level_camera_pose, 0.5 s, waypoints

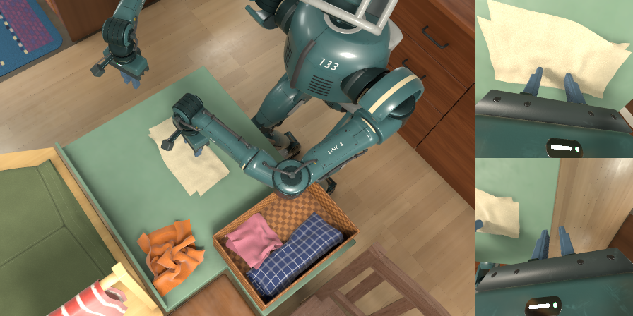R -252 1102 741, 0 100 0, -85 0 52, 20. L -78 1182 581, 0 100 1, -59 0 81, 43. Base. Camera 1212, 4 91 42, 100 -4 0
R437775435500600500415500552020 L480796395500600501441500581043 B500500500

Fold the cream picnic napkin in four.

R436775435500600500416500554020 L480796395500600501439499579043
